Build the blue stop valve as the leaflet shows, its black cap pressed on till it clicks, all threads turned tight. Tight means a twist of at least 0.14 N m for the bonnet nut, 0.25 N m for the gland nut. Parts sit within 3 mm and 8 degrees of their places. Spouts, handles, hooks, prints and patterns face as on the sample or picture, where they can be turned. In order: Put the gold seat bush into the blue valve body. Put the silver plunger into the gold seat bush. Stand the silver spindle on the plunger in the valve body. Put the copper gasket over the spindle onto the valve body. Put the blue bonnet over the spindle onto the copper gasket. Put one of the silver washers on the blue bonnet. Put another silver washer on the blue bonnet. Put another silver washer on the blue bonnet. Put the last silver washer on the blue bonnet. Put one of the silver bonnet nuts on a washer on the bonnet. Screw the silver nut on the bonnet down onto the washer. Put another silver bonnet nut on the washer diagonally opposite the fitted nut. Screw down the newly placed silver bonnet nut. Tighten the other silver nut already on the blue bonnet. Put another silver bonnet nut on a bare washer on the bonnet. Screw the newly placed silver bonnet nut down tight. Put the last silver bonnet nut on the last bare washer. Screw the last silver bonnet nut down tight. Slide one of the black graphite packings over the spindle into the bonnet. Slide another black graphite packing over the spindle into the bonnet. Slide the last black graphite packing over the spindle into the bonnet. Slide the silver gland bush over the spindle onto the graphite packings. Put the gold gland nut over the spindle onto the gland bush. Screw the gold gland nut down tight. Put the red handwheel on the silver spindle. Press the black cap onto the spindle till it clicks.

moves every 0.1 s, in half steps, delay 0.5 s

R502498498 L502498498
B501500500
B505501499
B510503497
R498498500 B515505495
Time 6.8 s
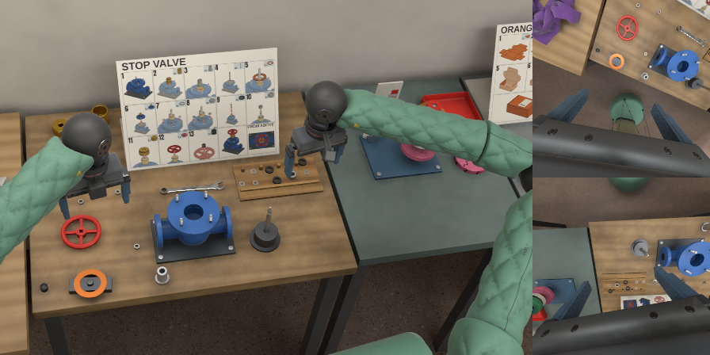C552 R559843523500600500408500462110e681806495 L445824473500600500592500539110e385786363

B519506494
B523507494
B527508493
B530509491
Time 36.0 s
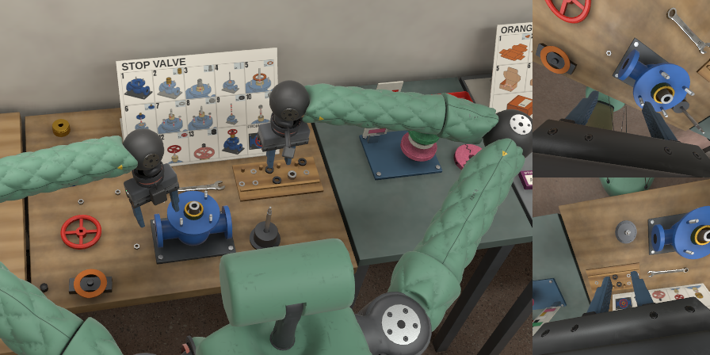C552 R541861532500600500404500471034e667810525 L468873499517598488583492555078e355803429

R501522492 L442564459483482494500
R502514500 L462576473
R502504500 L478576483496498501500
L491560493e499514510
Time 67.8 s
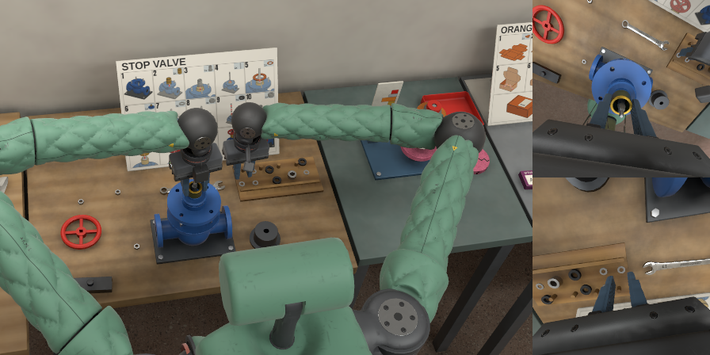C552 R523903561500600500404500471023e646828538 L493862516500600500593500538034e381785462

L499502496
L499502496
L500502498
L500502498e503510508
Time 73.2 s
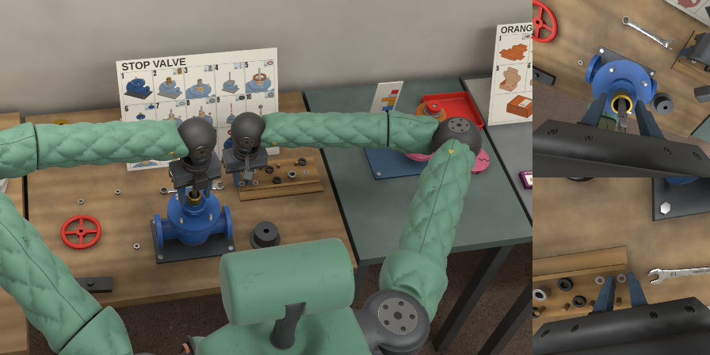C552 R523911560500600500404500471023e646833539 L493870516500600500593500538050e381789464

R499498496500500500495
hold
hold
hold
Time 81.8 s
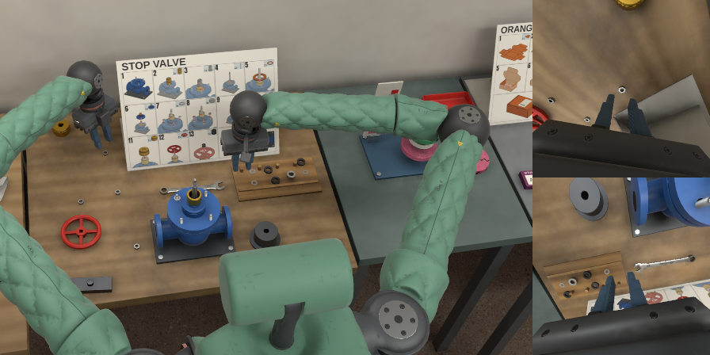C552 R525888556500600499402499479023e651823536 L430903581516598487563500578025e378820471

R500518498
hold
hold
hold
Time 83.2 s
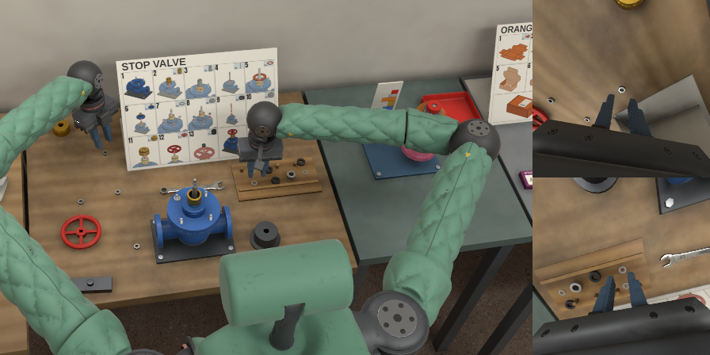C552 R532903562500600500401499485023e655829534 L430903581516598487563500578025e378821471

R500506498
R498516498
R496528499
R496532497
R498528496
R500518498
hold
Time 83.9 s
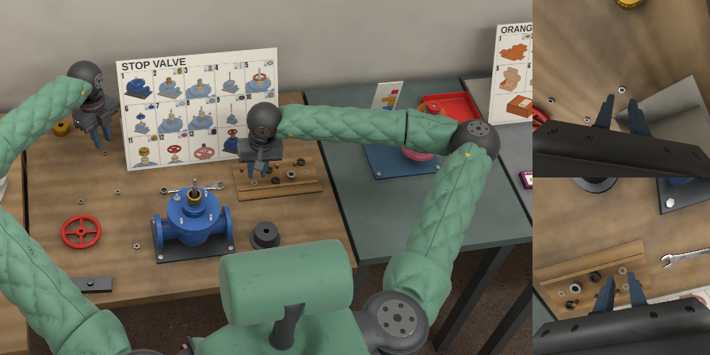C552 R532904562500600500401499485023e655830535 L430903581516598487563500578025e378821471

hold
hold
hold
R500500498
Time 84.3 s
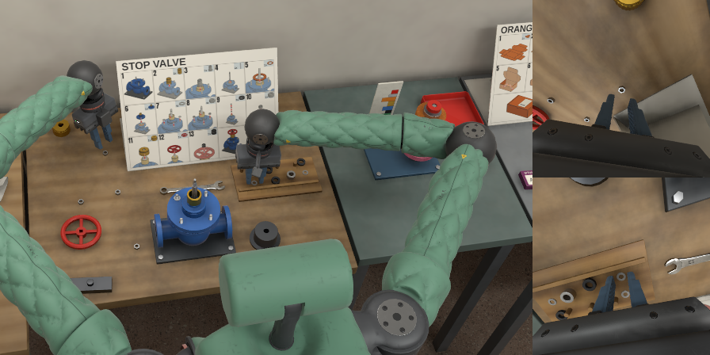C552 R532910562500600500401499485023e654833535 L430903581516598487563500578025e378821471

R500502498
R500502498
R500500498
R500496498
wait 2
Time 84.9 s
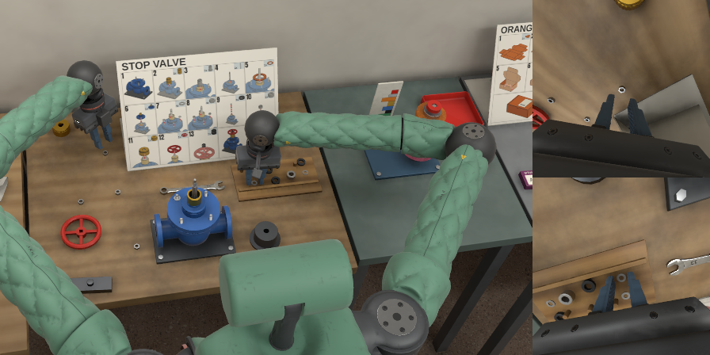C552 R532911562500600500401499485023e654833535 L430903581516598487563500578025e378821471

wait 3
R500498498502500498487
R500500498
R499500496500500500500
hold
R500498498
R500498498500500500494
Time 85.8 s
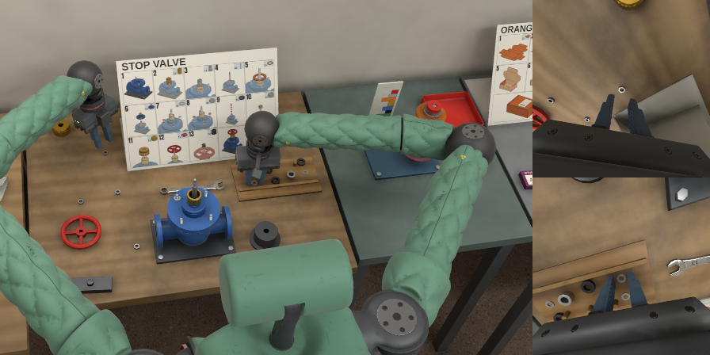C552 R532911562500600500401500485023e653833535 L430903581516598487563500578025e378821471

R500498498500500500504
hold
hold
hold
R498484496500502500500
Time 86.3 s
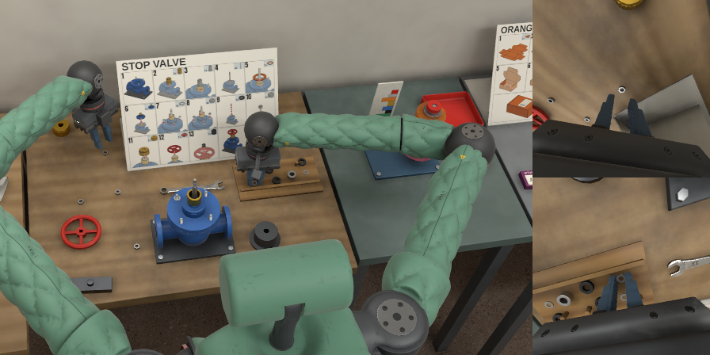C552 R532911561500600500401500485015e653833535 L430903581516598487563500578025e378821471

R495468493500506500500
R486452484500516500500
R476446473500528500500
R463436460500534500500
R453430448500536500500
R441422437500534500500e446462521
R437420434500534500500e438458522
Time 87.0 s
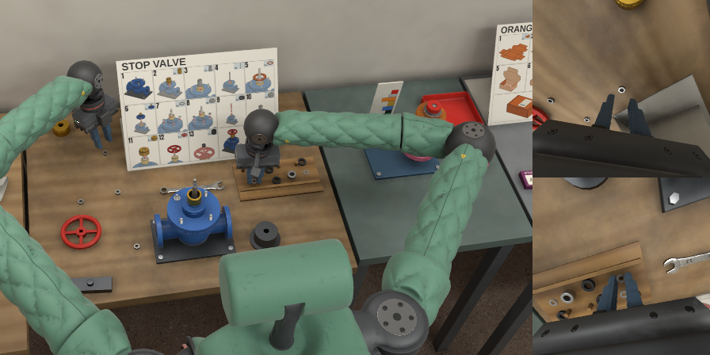C552 R530905559500600500400500492015e653832535 L430903581516598487563500578025e378821471

R434418430500536500500
R436422430500536500500
R439430433500536500500
R446442440498534500500
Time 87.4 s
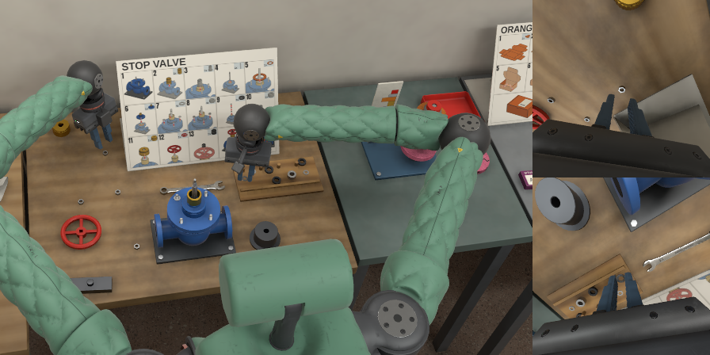C552 R520891549500600500402500517015e646825538 L430903581516598487563500578025e378821471

R455454451498534500500
R464468458500532500500
R476490471500526500500
R485506480500520500500e475498507
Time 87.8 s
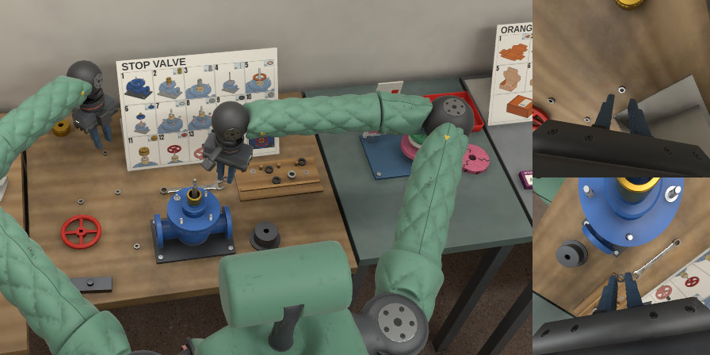C552 R507876535500600501409500542015e634816542 L430903581516598487563500578025e378821471

R494518489500512500500e489510507
R499518496e497516506
R502514498
R502502500
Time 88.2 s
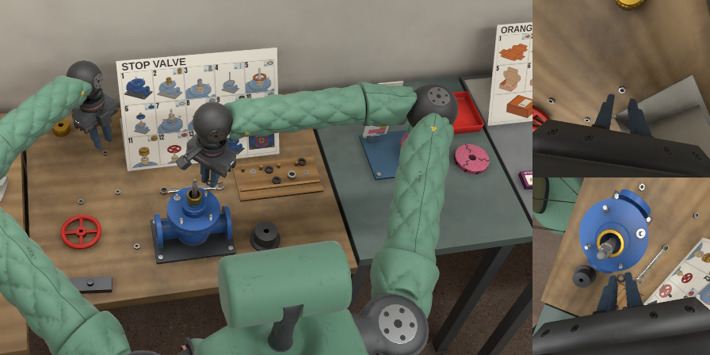C552 R500871528500600500419500559015e625811543 L430903581517598487563500578025e378821471

hold
hold
hold
hold
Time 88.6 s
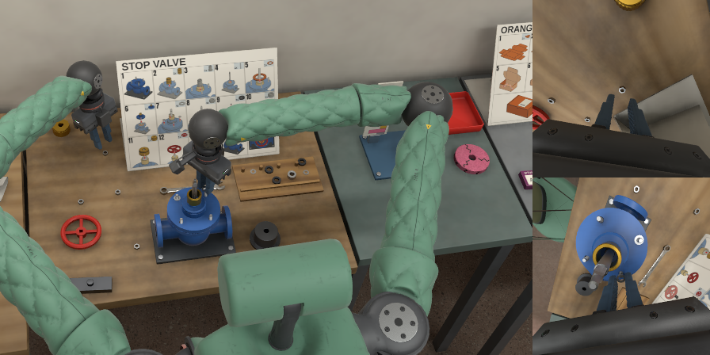C552 R499875527501600500422500563015e623812544 L430903581516598487563500578025e378820471

R504498499
hold
R504498498
hold
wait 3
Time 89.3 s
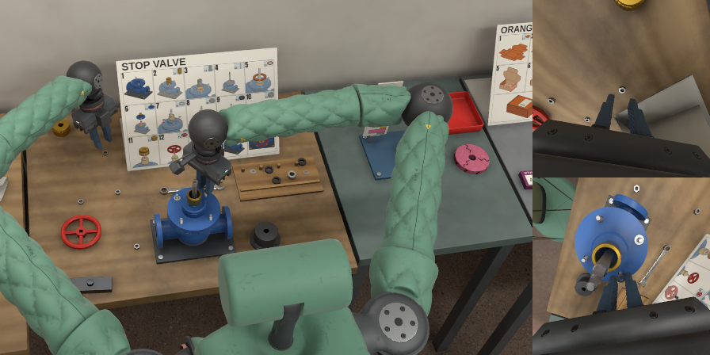C552 R499875527501600500422500563015e624812544 L429903581517598487563500578025e378820471

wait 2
R502500500
R502502500
R502506500
R502508500
R502508498
R502508498
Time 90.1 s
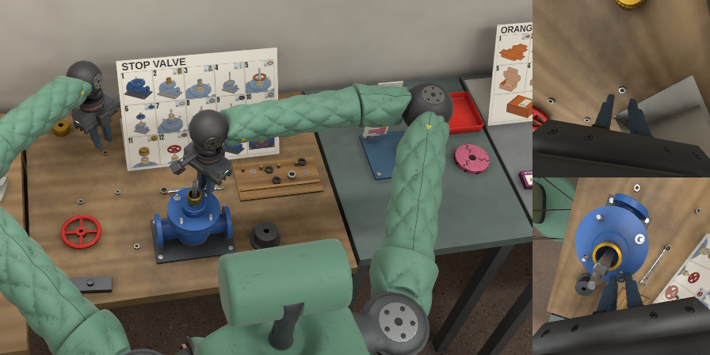C552 R499875527501600500422500563015e624812544 L430903581517598487563500578025e378820471

R502506498
R504508498
R502508498
R502508498
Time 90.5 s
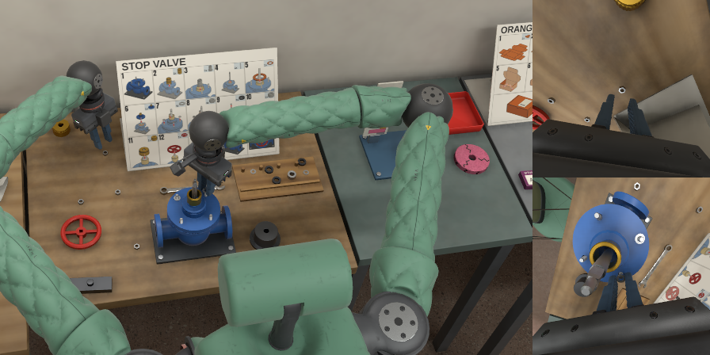C552 R500877527501600500422500563015e624813544 L430903581516598487563500578025e378820471

R502506500
R502506498
R502504498
hold
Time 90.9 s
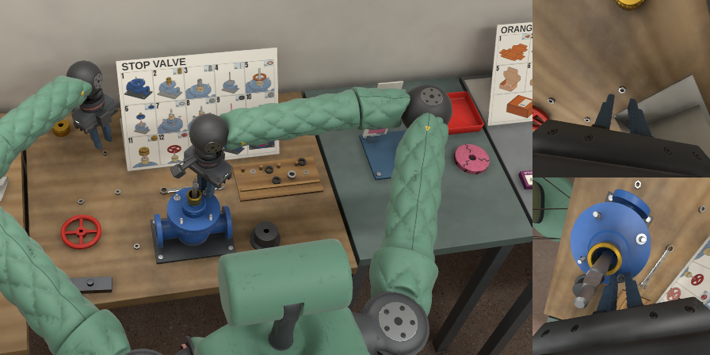C552 R500879527501600500422500563015e624814544 L430903581516598487563500578025e378820471

hold
R502500500500500500510
R502500500500500500508
hold
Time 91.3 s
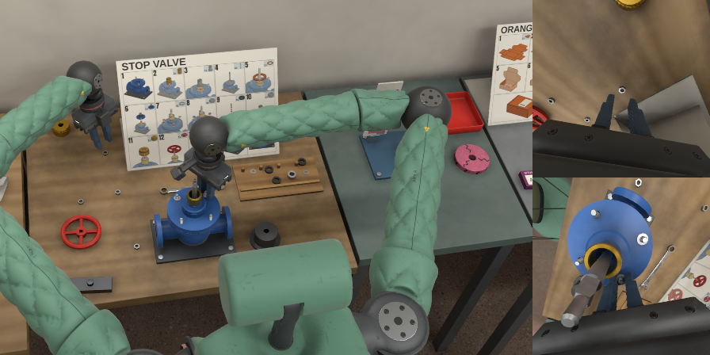C552 R500881527501600500422500563015e624815545 L430903581516598487563500578025e378820471

hold
hold
hold
R502484498
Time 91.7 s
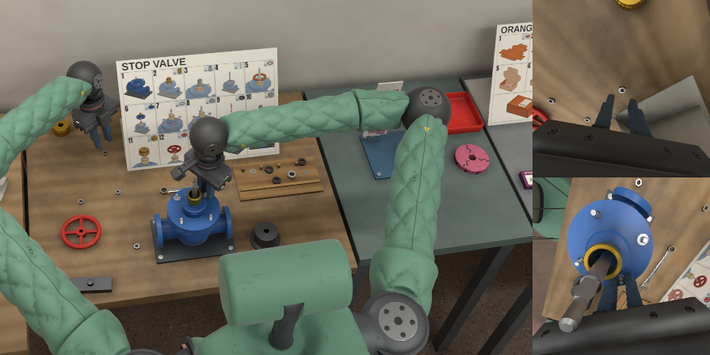C552 R500881527500600500422500563023e624815545 L430903581516598487563500578025e378820471

R502470500500502500500
R507462507500508500500
R514466516500516500500
R526480531500524502500e525494491
R536502546500528502500
R548520562500532500500
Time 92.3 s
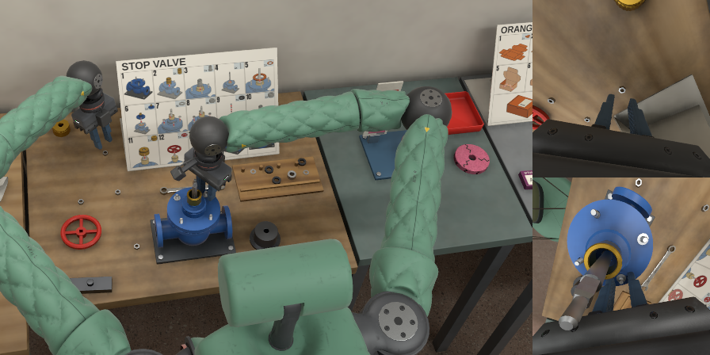C552 R500879527500600500422500563023e624814544 L430903581517598487563500578025e378820471

R556532573500532500500
R563542585500532500500
R566548590500532500500
R564550589502532500500e541536489
